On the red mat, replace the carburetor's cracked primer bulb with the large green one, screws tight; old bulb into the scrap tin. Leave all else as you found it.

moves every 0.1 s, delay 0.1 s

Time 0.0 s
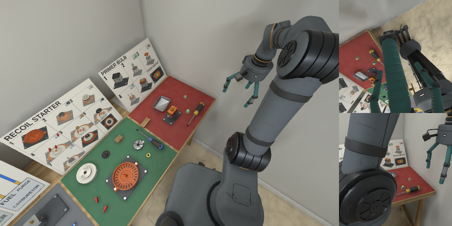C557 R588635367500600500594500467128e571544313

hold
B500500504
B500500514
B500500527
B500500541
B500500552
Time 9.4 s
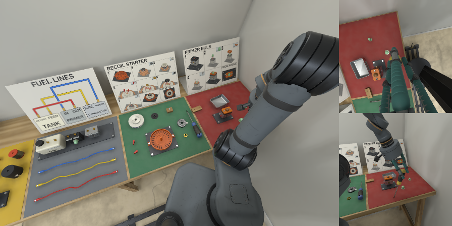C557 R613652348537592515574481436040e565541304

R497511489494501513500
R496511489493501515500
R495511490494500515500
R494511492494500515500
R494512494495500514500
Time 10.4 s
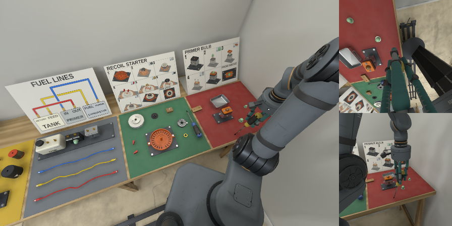C557 R609659342500600500577500437037e584544307

R495497498500500500503
hold
R499501500
R500501500
hold
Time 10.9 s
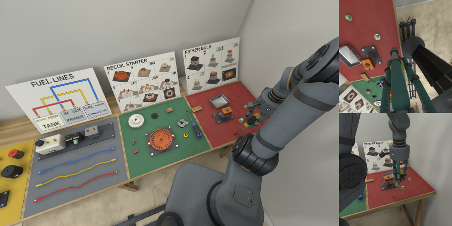C557 R608658342500600500577500437040e583544307

hold
R500500500500500500494
hold
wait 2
R499500500
R493501497
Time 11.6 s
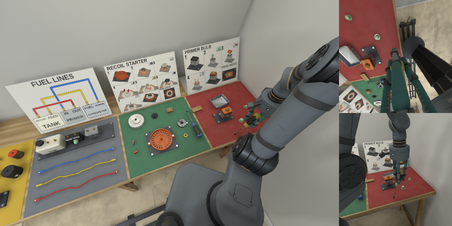C557 R608658342500600500577500437036e583544307

R486501494
R482501493
R483501494
R485499494
R491499496
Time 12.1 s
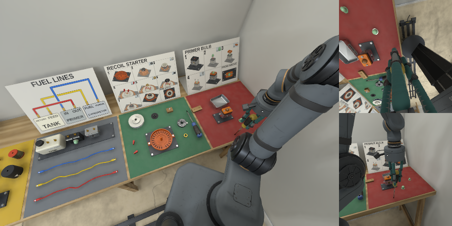C557 R600658339501600500578500437034e578542304

hold
hold
hold
R500496500
R501492500
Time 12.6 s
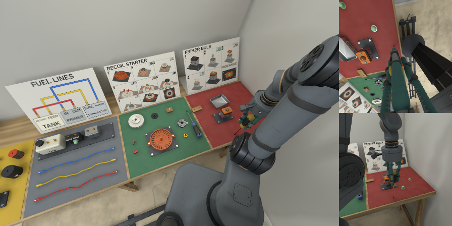C557 R599658338500600500577500437034e577542303

R501490500
R501490501
R500493501
hold
hold
